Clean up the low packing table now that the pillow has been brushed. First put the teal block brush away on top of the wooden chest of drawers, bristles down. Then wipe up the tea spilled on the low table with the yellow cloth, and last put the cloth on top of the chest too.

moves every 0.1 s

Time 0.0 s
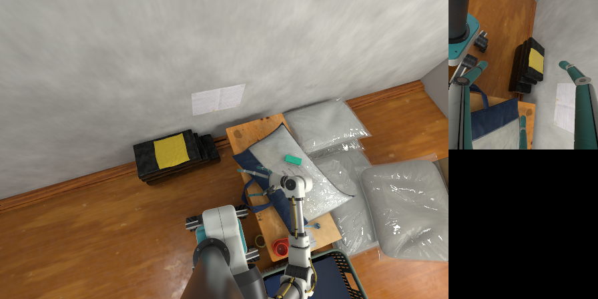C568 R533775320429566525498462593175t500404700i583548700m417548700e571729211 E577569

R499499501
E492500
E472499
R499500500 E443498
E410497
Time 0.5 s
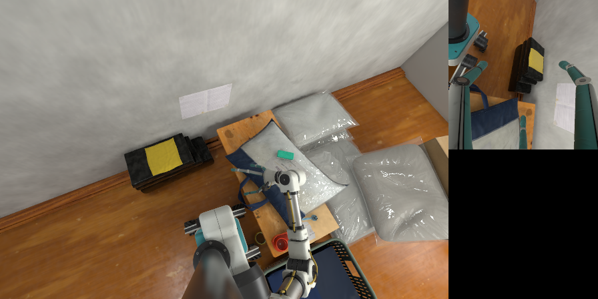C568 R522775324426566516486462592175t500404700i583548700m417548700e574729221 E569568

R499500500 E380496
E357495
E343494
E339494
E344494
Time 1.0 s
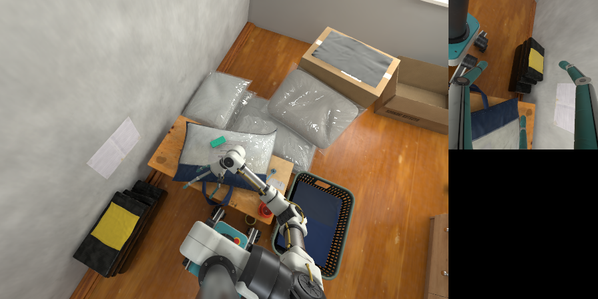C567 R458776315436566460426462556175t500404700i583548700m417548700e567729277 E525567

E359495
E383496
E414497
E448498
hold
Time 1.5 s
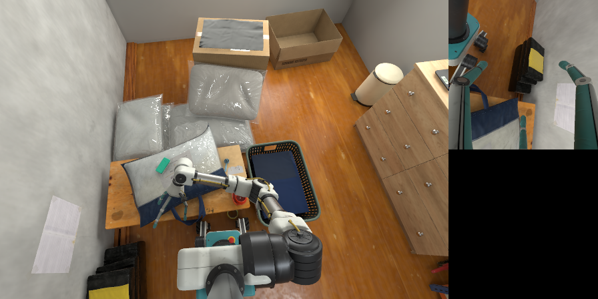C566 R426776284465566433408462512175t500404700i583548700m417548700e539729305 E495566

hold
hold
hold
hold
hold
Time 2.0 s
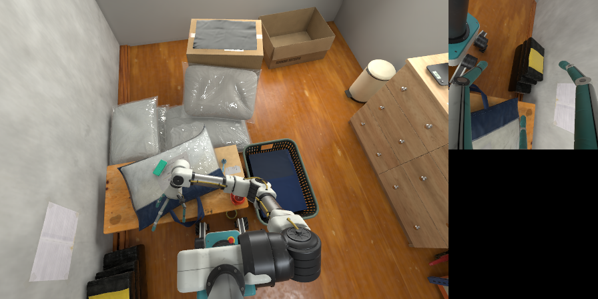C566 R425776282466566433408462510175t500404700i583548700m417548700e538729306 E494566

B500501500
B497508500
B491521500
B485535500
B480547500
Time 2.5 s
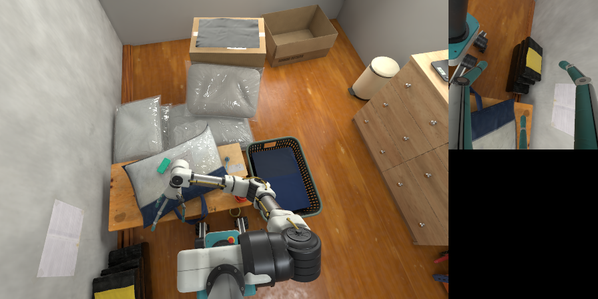C566 R421776282466565433408462510175t500404700i583548700m417548700e535729306 E494566

B478553501
B477553501
B480547500
B484537500
B489523500
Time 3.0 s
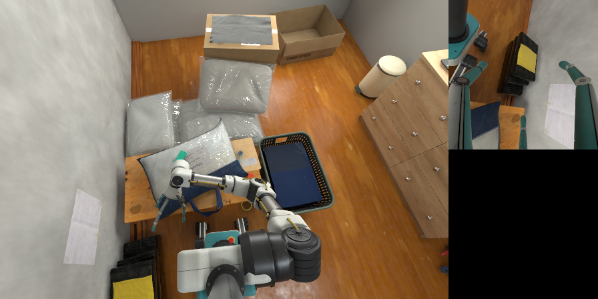C565 R427776283467566433408463510175t500404700i583548700m417548700e542729307 E494566

hold
hold
hold
hold
hold
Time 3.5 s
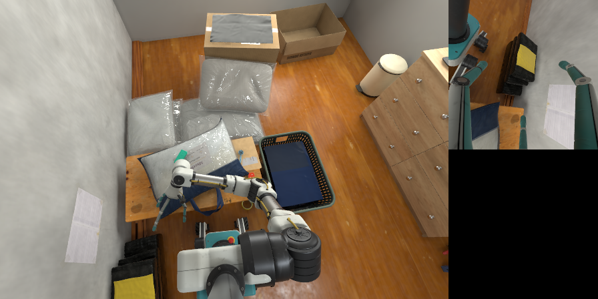C566 R425776282466566433408462510175t500404700i583548700m417548700e538729306 E494566

hold
hold
hold
hold
hold
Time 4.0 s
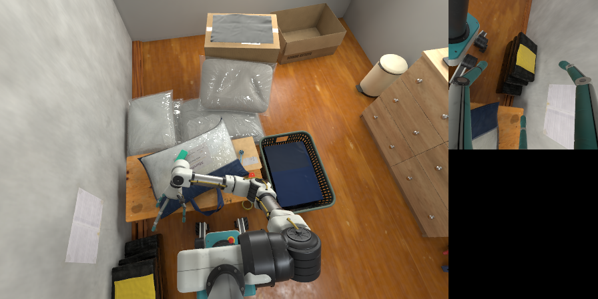C566 R425776282466566433408462510175t500404700i583548700m417548700e538729306 E494566

R500498504501503498500t500503500i497499500m503499500
R500497510501507496500t500509500i492496500m508496500
R500496518502512494500t500512500i490494500m510494500
R501495524502515492500t500511500i491494500m509494500
R501495527502518490500t500511500i491494500m509494500
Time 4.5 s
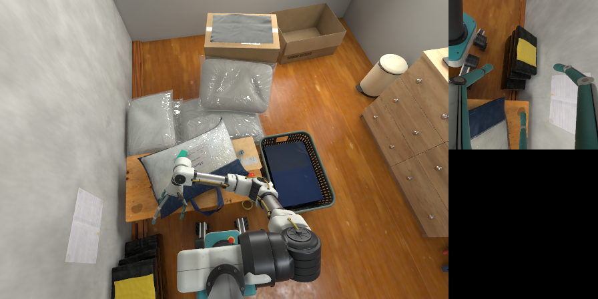C566 R425775289462570439407469522151t500418700i571541700m429541700e540729306 E494566

R501494530502519489500t500511500i491495500m509495500
R500494530502520490500t500511500i490495500m509495500
R500494530503520490500t500511500i490495500m510495500
R500495530503520491500t500511500i490494500m510495500
R500494530502520491500t500511500i491494500m510494500
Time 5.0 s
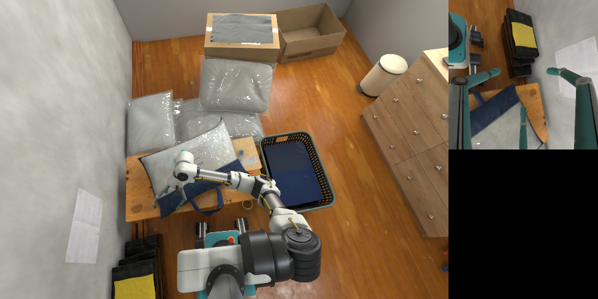C566 R425773303457577453414481547115t500437700i556532700m444533700e543727309 E494566

R500494531502521491500t500501500i500499500m500499500
R500494531502521491500t500511500i486492500m514492500
R500494531502521492500t500502500i498499500m502499500
R500494531502521493500t500504500i497498500m503498500
R500494531502522493500m498501500
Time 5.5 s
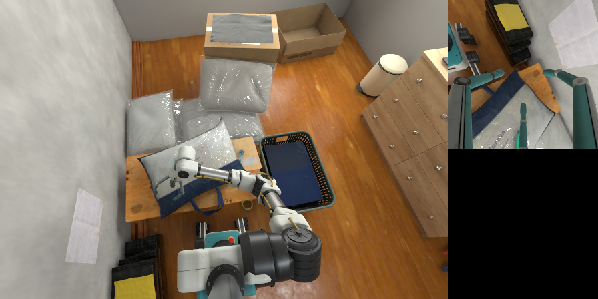C566 R425772317455583468430489571100t500443700i549528700m451528700e543726310 E494566

R500494531502522493500
R500494530502522493500
R500494530502521494500
R500495530502522495500
R500495531502522495500
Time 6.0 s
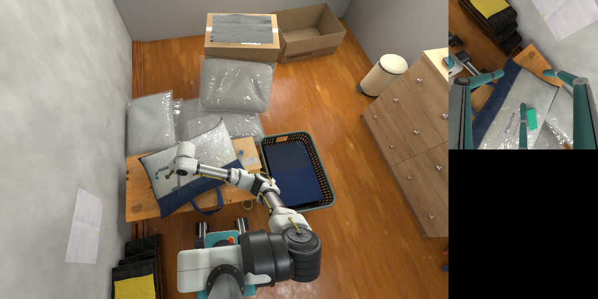C566 R425770332455588485455493589100t500444700i549528700m451528700e542726310 E494566

R499495531502522495500
R499494531502522495500
R499494530502522496500
R500495530503522497500
R499495530503522498500
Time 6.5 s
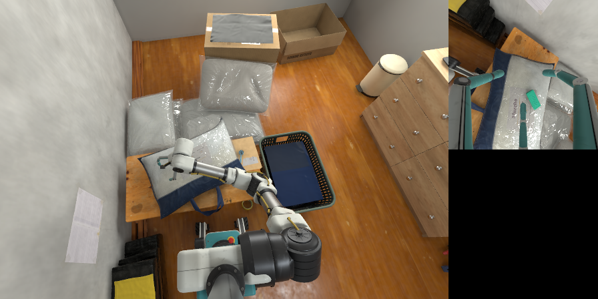C566 R426768346458591501485492599100t500444700i549528700m451528700e538725311 E494566

R499495530503522498500
R499495530503523498500e488496502
R499495530503523498500
R499494530503523499500
R499495530503522499500
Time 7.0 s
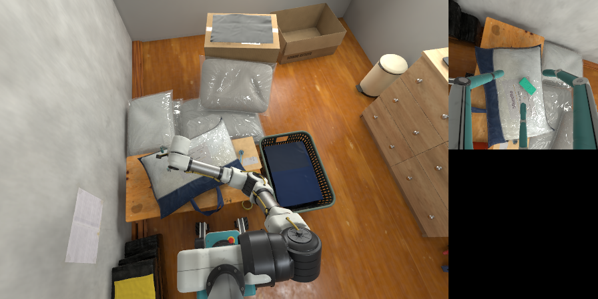C566 R426766361463591517518489598100t500444700i549528700m451528700e533724311 E494566

R499495529503522499500
R498495527504520499500
R499496522503517500500
R499496517503513500500
R499497510502508500500
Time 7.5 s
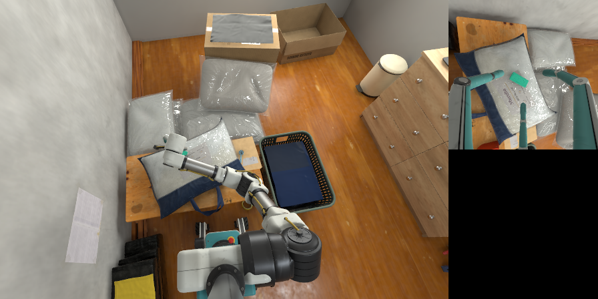C566 R426765371470591529542486590100t500444700i549528700m451528700e527723310 E494566

R499498504
hold
hold
hold
hold
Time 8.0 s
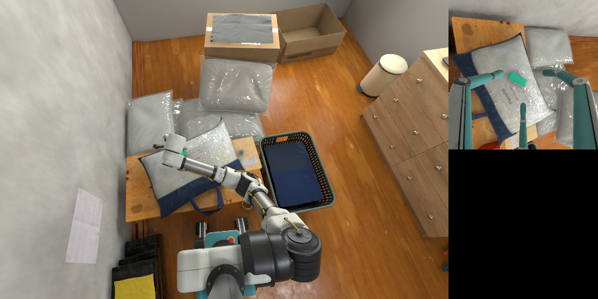C566 R426765372470591530544485589100t500444700i549528700m451528700e526723310 E494566

R499499499
R498498499
hold
hold
R499499499500501500500
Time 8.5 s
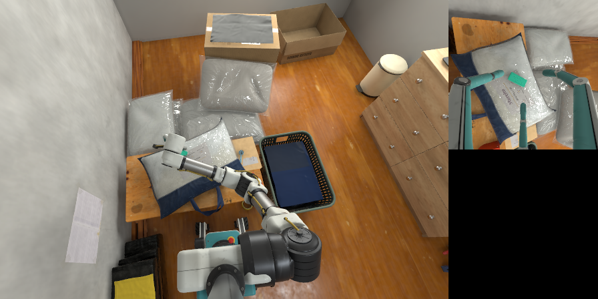C566 R426764372470591530544485589100t500444700i549528700m451528700e526722310 E494566

hold
hold
R500500499
R500503499e497506497
R500509499e493515492
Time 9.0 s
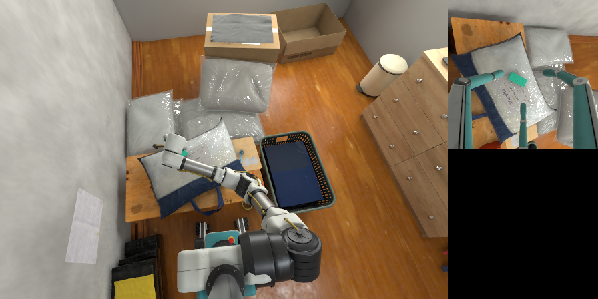C566 R426765372470591530544485588100t500444700i549528700m451528700e525722309 E494566

R499517498e488526487
R499524498e486534485
R499530498500500500500e486538484
R500533499e487538486
R500531499e489536489
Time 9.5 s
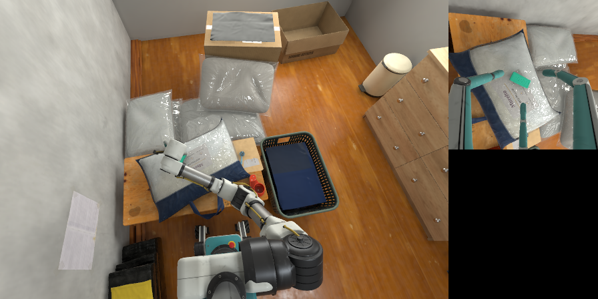C566 R426767364470591530544486589100t500444700i549528700m451528700e522727296 E494566

R499528499500500500500e490534491
R499525499e490533494
R499525499e490533494
R499526498e490533494
R500526499500500499500e491533495
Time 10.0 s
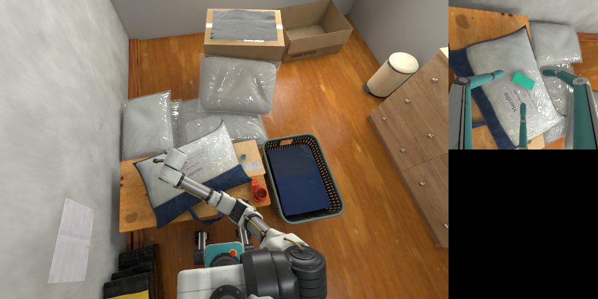C566 R428767353470591529544486589100t500444700i549528700m451528700e519730281 E494566

R500527499e490533494
R499525499e490533495
R500526499e490534493
R500526499e490534493
R500526499e489533492
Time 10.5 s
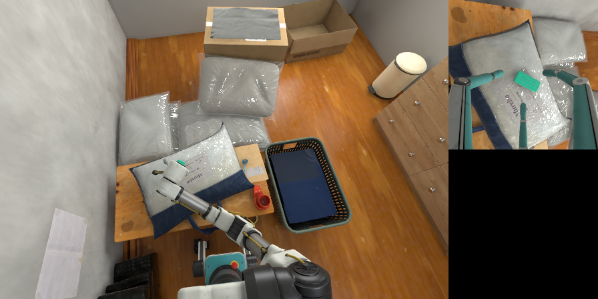C566 R429766338470591529544486589100t500444700i549528700m451528700e517731264 E494566

R500524500e489532493
R500524500e487531491
R499521499e485530490
R499517500501500500500e483529490
R499510500e482521489
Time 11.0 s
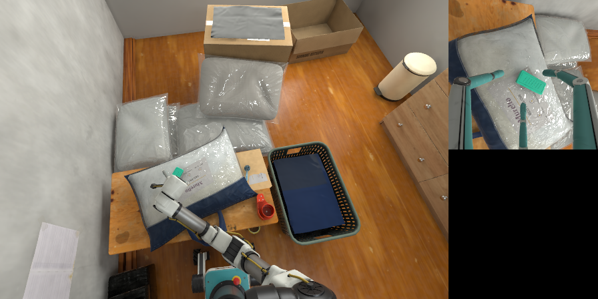C566 R431762322470591529544486589100t500444700i549528700m451528700e513731243 E494566

R500503501e485511490
hold
hold
hold
R499508503498500497500i499500500e502497512
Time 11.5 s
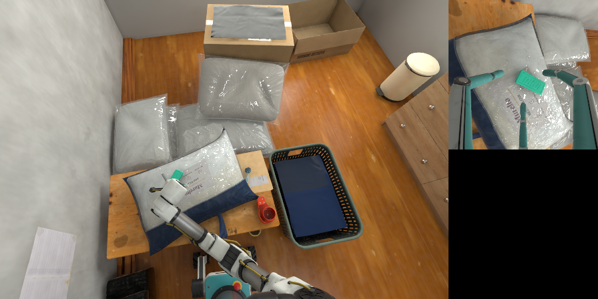C566 R431760319470591530544485589100t500444700i549528700m451528700e509732237 E494566

R498515507495500495500t500504500i496498500m504498500e503493525
R497524512492501492500e503487537
R496528514491501491500t500504500i496498500m504498500e501483540
R497527513492501492500t500501500e503484537
R498525510495500495500t500511498i486492498m514492498e506488531
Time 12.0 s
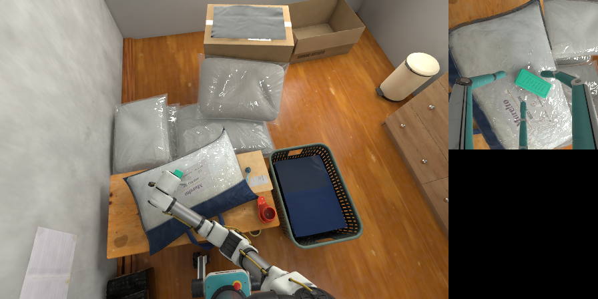C566 R431770324481596520543490590090t500448700i544525700m456526700e510727250 E494566

R497523507497500498500t500502500i498499500m502499500e511493524
R496522505t500511499i487493498m513493498e513495520
R496520504t500496501i506504501m494503501e513496518
R497518503i505503500m495503500e512496517
R498512502e508497512
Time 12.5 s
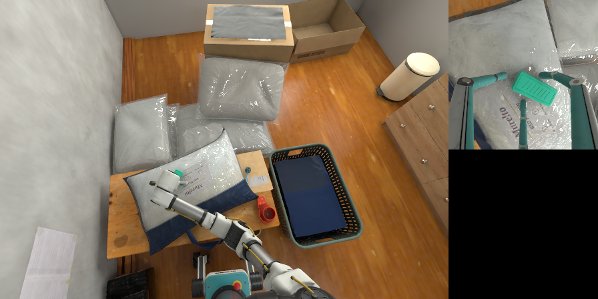C566 R429779326483597519543490590083t500451700i541524700m459524700e514724258 E494566

hold
hold
hold
Rt500503500i498498500m502498500
Rt500508500i493496500m507496500
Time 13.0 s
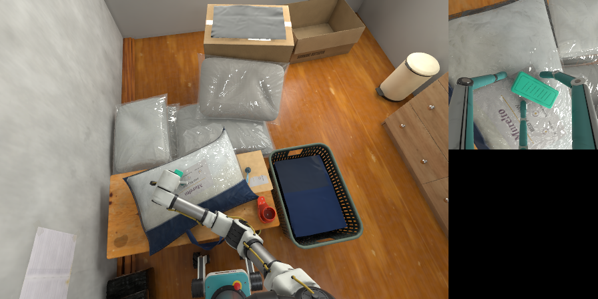C566 R429780326482597519543491590083t500452700i542524699m458524699e516724260 E494566

Rt500512500i490494500m510494500
Rt500512500i490494500m510494500
Rt500512500i490494500m510494500
Rt500502500i498499500m502499500
Rt500506498i492496498m507496498
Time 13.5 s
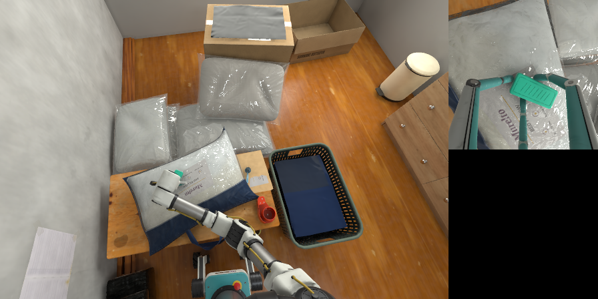C566 R429780326482597519543491590055t500467700i530517699m470517699e516724260 E494566

Rt500510497i485492496m514492496
Rt500515496i480489495m520489495
hold
R500499499i483492495m519491495
Rt500506498i482495495
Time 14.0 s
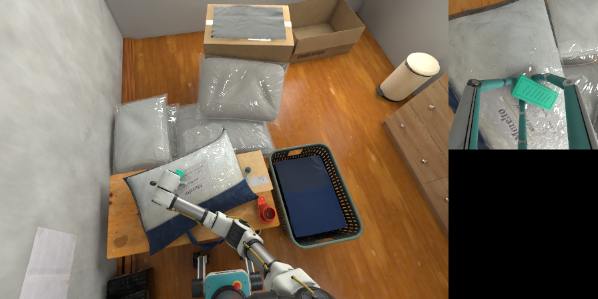C566 R429780326482597519543491590042t500476697i527512698m474513698e516724260 E494566

Ri481496495m518494495
hold
Rt500505499m519494495
Ri481497495
Rm519495495
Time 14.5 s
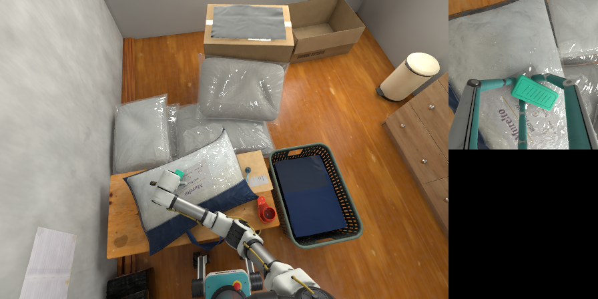C566 R429780326482597519543491590042t500476697i526512698m474513698e516724260 E494566

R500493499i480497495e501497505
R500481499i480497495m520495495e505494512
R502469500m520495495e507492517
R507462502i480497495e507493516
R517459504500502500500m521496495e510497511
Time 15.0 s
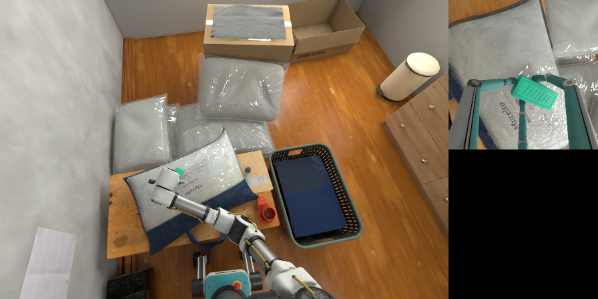C566 R431771326482597519543491590042t500476697i526513698m473513698e518723264 E494566

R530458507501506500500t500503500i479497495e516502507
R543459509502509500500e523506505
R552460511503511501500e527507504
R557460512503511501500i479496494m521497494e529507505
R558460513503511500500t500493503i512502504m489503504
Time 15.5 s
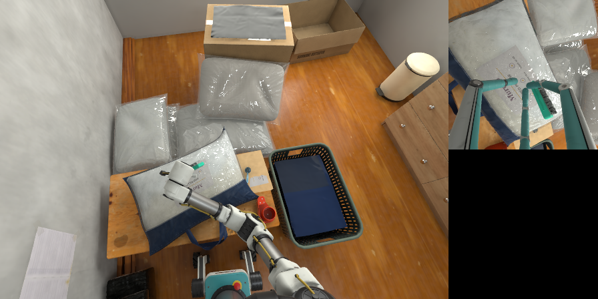C566 R450754331483595525555489583017t500479697i506510693m493510693e527725266 E494566

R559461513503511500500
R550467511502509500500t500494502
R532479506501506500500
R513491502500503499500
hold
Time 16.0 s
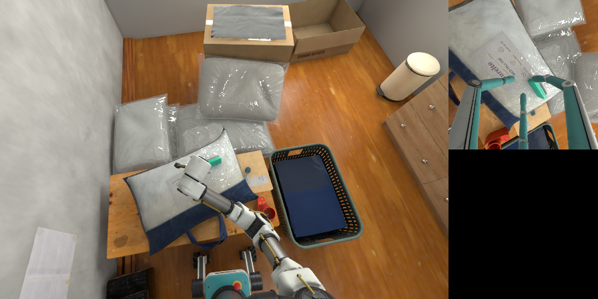C566 R465744335485595528563487577043t500472700i525514699m476514700e535726267 E494566

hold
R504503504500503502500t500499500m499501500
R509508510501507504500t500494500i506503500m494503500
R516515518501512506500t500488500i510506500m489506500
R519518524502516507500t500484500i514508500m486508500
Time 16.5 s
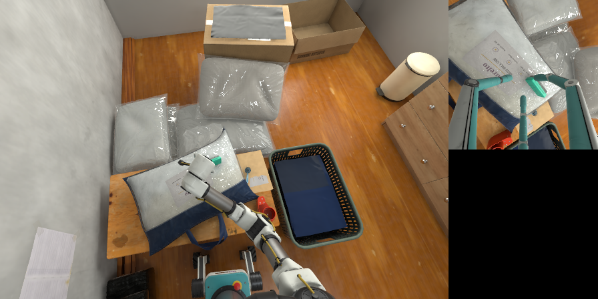C566 R468747339483594530570490571061t500463700i532518699m468518700e536728265 E494566

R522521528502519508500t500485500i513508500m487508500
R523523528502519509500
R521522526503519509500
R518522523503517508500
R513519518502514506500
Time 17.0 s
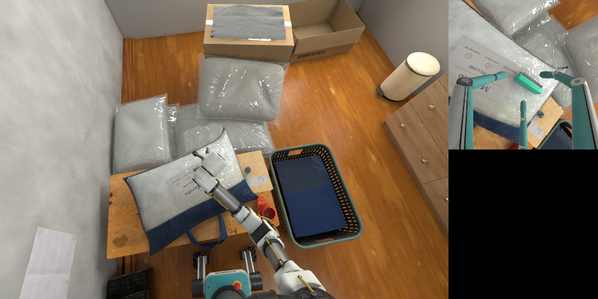C566 R477757351481591537587498549085t500451700i542525699m458525700e540732260 E494566

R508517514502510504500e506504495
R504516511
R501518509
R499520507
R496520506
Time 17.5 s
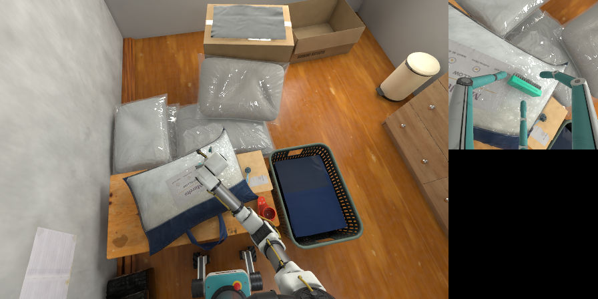C566 R478765356481590539590500544085t500451700i542525699m458525700e542733259 E494566

R495519505500500500500
R495517504
R496512502
hold
hold
